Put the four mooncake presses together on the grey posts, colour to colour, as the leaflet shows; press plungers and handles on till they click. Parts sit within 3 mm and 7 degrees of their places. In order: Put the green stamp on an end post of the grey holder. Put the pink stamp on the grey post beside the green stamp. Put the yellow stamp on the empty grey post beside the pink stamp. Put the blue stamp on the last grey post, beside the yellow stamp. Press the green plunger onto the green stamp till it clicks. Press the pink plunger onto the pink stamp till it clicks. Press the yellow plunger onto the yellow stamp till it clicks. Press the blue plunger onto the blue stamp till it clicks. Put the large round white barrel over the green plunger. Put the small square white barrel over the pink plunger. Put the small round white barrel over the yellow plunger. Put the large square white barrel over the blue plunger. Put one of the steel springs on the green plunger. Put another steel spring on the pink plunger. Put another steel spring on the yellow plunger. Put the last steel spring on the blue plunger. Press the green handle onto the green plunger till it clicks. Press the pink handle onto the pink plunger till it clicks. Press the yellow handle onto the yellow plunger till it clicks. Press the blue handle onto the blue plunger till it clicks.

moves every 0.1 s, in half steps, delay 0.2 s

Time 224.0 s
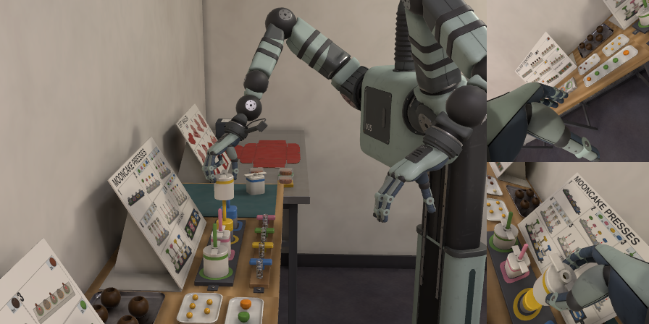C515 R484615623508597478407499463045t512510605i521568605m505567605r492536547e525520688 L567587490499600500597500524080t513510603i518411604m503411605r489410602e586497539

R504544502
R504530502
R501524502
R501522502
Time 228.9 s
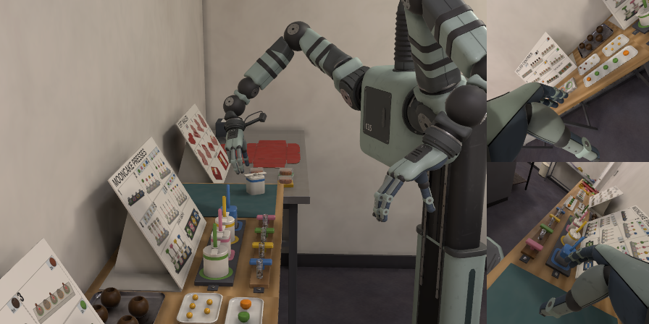C515 R499624690523597495480499402071t513497605i520580606m506581606r492534555e542529722 L567587490499600500597500524080t513510603i518411604m503411605r489410602e586497539

R522524590500460500500
R522524590500462500500
R523522588500462500500
R522522583502464499500
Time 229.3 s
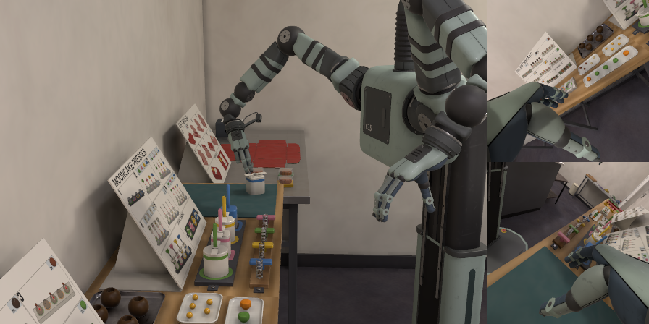C515 R503629711523597502511499401071t513497605i520580606m506581606r492534555e537533719 L567587490500600500597500524080t513510603i518411604m503411605r489410602e586497539

R520522574502466499500
R518522563502472499500
R514516548501478502500
R511512535501484502500
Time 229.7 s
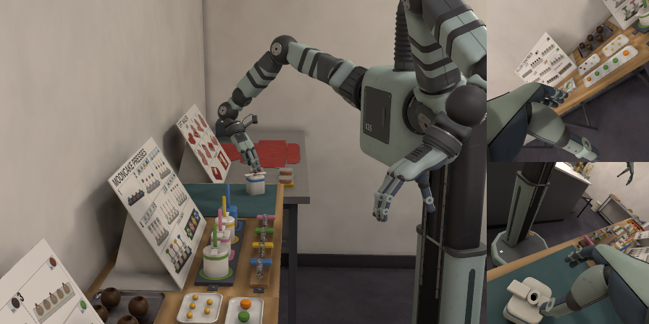C515 R506634725523597507532500405071t513497605i520580606m506581606r492534555e531540718 L567587490499600500597500524080t513510603i518411604m503411605r489410602e586497539

R508506522
R505502509500496500500
hold
hold
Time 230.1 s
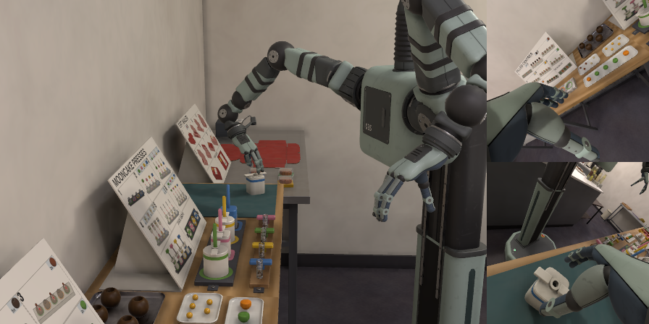C515 R507636731522597509539500408071t513497605i520580606m506581606r492534555e530543718 L567587490499600500597500524080t513510603i518411604m503411605r489410602e586497539

hold
hold
R503498497
R503498495
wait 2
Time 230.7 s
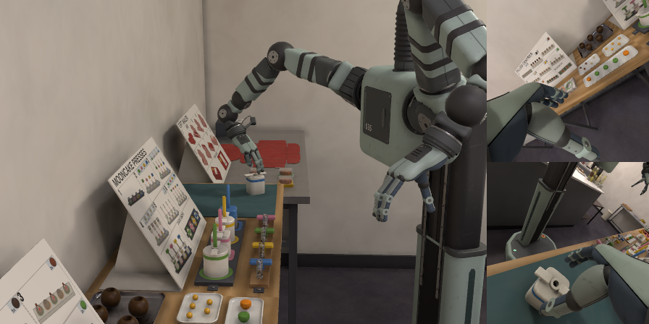C515 R507636730522597509539500408071t513497605i520580606m506581606r492534555e530543717 L567587490500600500597500524080t513510603i518411604m503411605r489410602e586497539

hold
R503510500
R503522500
R503532500
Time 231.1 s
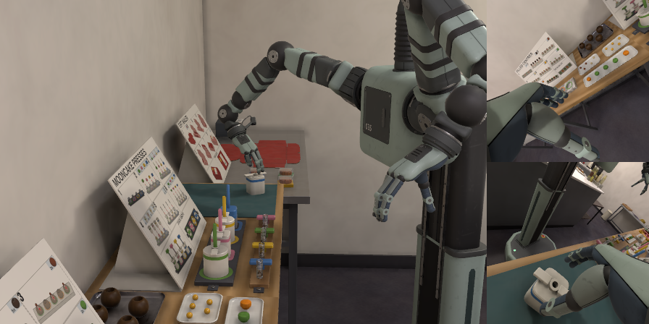C515 R507636730522597509539500408071t513497605i520580606m506581606r492534555e530543717 L567587490499600500597500524080t513510603i518411604m503411605r489410602e586497539

R502534499501502502500
R502528499
R502520499
R503510500
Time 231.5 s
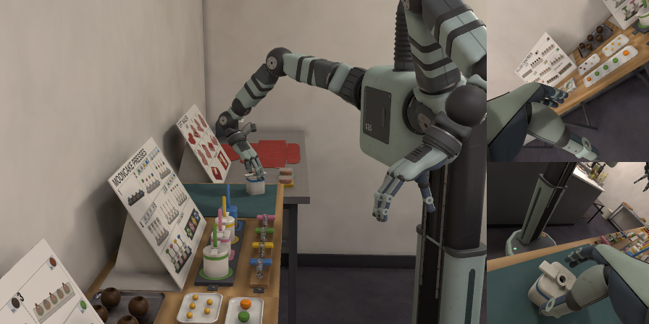C515 R507644730522597510538501408071t513497605i520580606m506581606r492534555e529548718 L567587490500600500597500524080t513510603i518411604m503411605r489410602e586497539

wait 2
Rt500501500m500499500
Rt500504500i500496500m500496500
hold
Rt500504500m500496500
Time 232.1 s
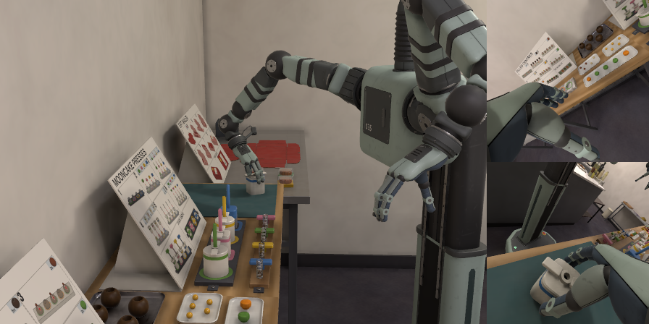C515 R507645730522597510538501408070t513498605i520580606m506580606r492534555e529550718 L567587490499600500597500524080t513510603i518411604m503411605r489410602e586497539

Rt500504500i500496500m500495500
Rt500504500m500495500
Rt500504500i500496500m500495500
Rt500504500i500497500m500495500
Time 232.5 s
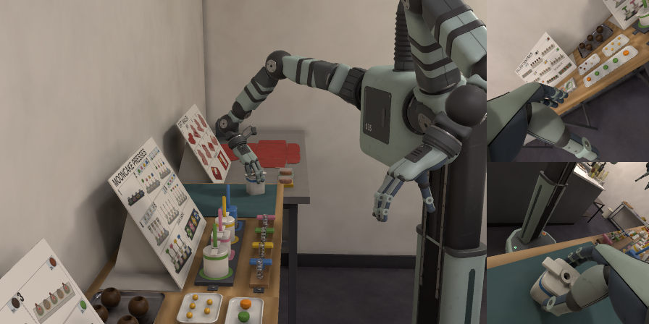C515 R507645730522597510538501408059t513503605i520575606m506574606r492534555e529550718 L567587490500600500597500524080t513510603i518411604m503411605r489410602e586497539

Rt500504500i500496500m500495500
Ri500496500m500499500
Rt500499500i500496500
Rt500501500i500500499m500498500
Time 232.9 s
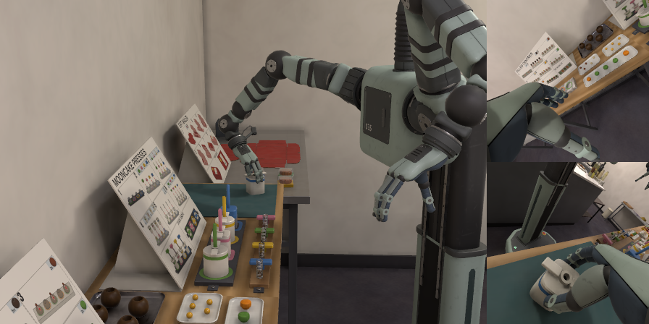C515 R507645730522597510538501408051t513506605i520570606m506570606r492534555e529550718 L567587490500600500597500524080t513510603i518411604m503411605r489410602e586497539

Rt500508500i500498500m500495499r500500499
Rt501515499i500495500m500492498r500500497
R502496499t501519498i499492500m500491498
R501480494500502500500r500500498
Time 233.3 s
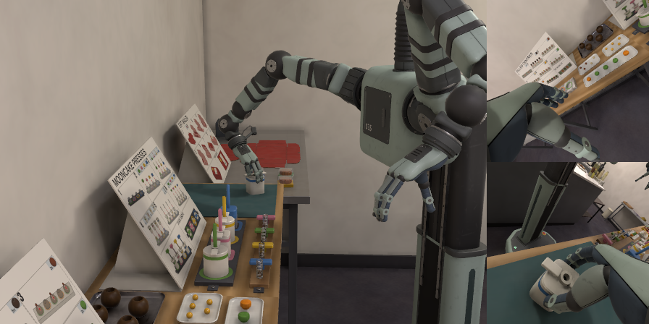C515 R507645730522597510538501408050t513507605i520570605m506569605r492534554e529550718 L567587490500600500597500524080t513510603i518411604m503411605r489410602e586497539

R501464489500506500500t500518498i499491499m499490498r500500498
R498452478500514500500r500500498
R496450470500520500500i500491499r500500498
R491454461500528500500
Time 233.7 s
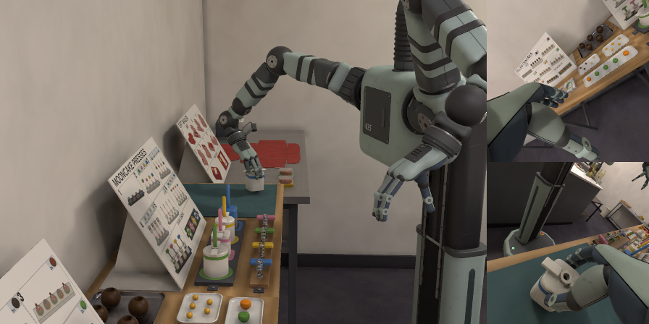C515 R507639728522597508534501406048t513508605i519569605m505569605r492534551e530544718 L567587490500600500597500524080t513510603i518411604m503411605r489410602e586497539

R489460452500534500500t501518498m500490498r500500498
R488464448499540498500
R490464446499540498500e541470521
R488466445500540500500r500501498e543472521
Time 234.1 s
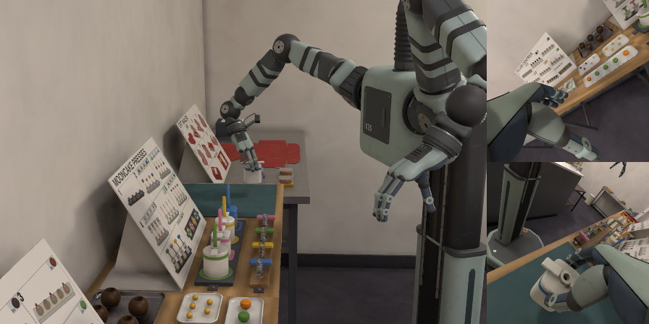C515 R504629717524597502507500400048t513508605i520569605m505569605r492534549e536535720 L567587490500600500597500524080t513510603i518411604m503411605r489410602e586497539

R488466445500538500500
R488468448500538500500
R488468448500538500500
R490468446500540500500r499501499
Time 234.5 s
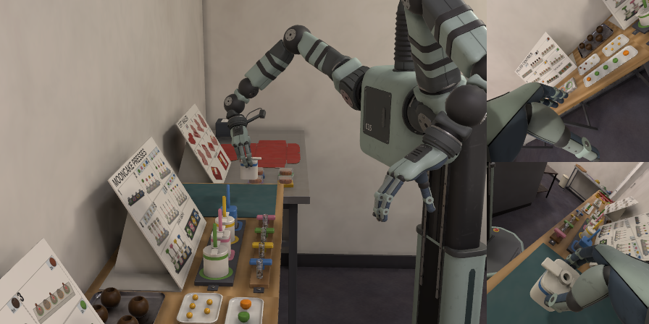C515 R502624707524597496483500401048t513508605i520569605m505569605r492535547e545530724 L567587490500600500597500524080t513510603i518411604m503411605r489410602e586497539

R490470446500540500500
R490470446498538501500e524476498
R488472448498538501500e513466484
R488474448500538500500e507462477
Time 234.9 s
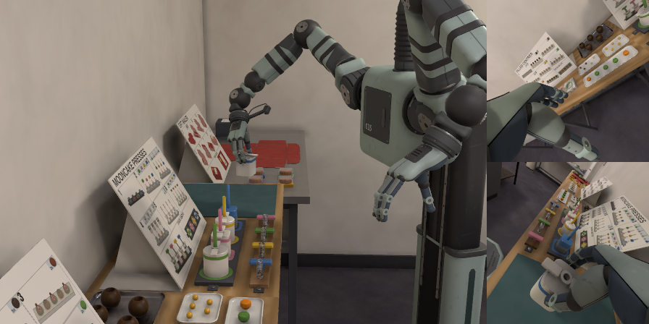C515 R499618696522597489456500410048t513508605i520569605m505569605r491536546e552525726 L567587490500600500597500524080t513510603i518411604m503411605r489410602e586497539

R488476445500540500500e503460472
R488474445500540500500e498458466
R490474446498540501500e493456457
R490478446498538501500e488456448
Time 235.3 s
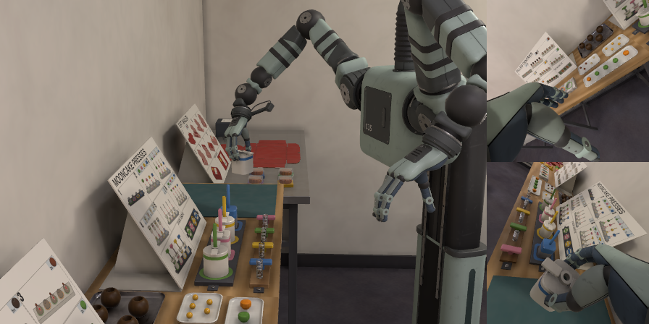C515 R496613685518597484433500426048t513508605i520569605m505569605r491536546e553517720 L567587490500600500597500524080t513510603i518411604m503411605r489410602e586497539

R490480446500538500500e485456440
R488480448500540500500e483456431
R488480448500540500500e482458424
R490482446498540501500e487464428
